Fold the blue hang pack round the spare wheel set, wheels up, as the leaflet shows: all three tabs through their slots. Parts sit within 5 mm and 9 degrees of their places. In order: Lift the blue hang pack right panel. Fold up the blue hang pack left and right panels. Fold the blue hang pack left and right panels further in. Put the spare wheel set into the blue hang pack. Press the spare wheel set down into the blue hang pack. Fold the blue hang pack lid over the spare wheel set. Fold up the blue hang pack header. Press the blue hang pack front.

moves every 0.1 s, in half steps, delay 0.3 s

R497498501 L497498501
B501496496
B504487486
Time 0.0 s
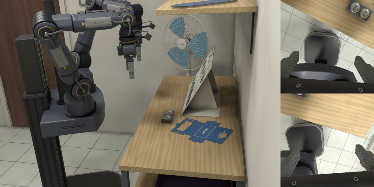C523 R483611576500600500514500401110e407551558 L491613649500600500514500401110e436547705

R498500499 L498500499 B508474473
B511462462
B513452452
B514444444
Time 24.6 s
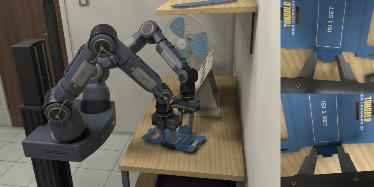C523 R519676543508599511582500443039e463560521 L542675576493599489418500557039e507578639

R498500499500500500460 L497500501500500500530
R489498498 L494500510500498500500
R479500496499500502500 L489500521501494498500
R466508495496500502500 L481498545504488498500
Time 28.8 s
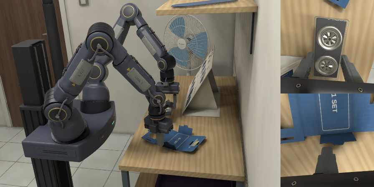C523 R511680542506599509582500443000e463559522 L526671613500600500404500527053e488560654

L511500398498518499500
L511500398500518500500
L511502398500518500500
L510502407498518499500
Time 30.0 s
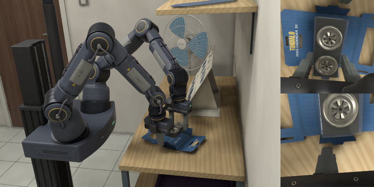C523 R511680542506599509582500443000e463559522 L532672562500600499418500557053e503574624

L497506501
L499516502
L499530502
L499542502
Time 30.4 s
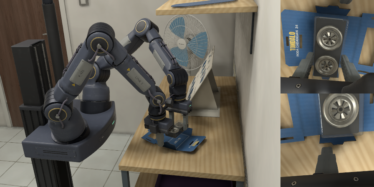C523 R511680542506599509582500443000e463559522 L532673562500600499418501557053e503574624

L499538502500502500500
L499530502
L497520501e511516498
L497514501
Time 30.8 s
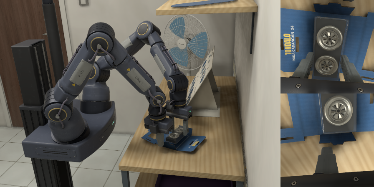C523 R511680542506599509582500443000e463559522 L533681562500600499418500557053e506578622

L497508501
R497500501
hold
hold
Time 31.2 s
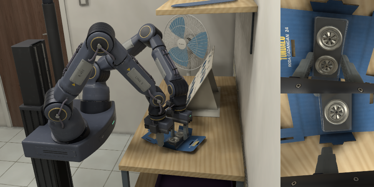C523 R511680542506599509582500443000e463559522 L532684562500600500418500558053e507580621

R507498512504500498500 L499500502500500500540
R513496520506500494500 L499500502500500500540
R514496523 L497500501500498500540
R514492523 L497500501500498500540
R512480522 L498498499500500500540
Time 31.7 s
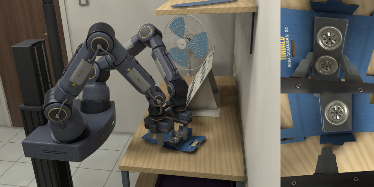C523 R512680544507599510582500443000e463560522 L532684562500600500418500558053e507580621

R510472518 L503496507500500500529
R503480514 L523490531
R495492508499500497500 L544484561
R486500510500498493500 L554482575
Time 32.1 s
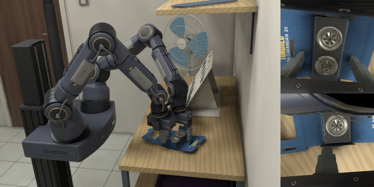C523 R515678548508599511582500443000e463559524 L532684562500600500418500557103e507580621

R479500518499498490500 L557482570497500501500
R472500525500500488500 L555488533490500505500
R467502529500500486500 L559496497484500511500
R462502533497498482500 L565500466487500509500
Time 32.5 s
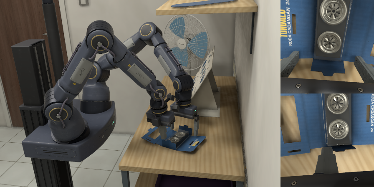C523 R514676551511599511582497443000e461557526 L542681575500600500418500557110e508579632

R458502535496498481500 L564500448495500504500
R456502536497498482500 L540500449498500506500
R455502537499498480500 L513502461498500511500
R455502540499498480500 L496502469496498514500
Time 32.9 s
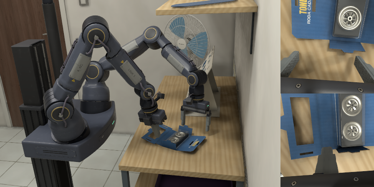C523 R506677558525596510582485444000e455552536 L558680571494599491418500557110e514590630

R456502538497498482500 L486500477495498516500
R457502537497498482500 L484490480495498518500
R461504535497498482500 L484480480494498520500
R474512522498500485500 L478482467489498517500
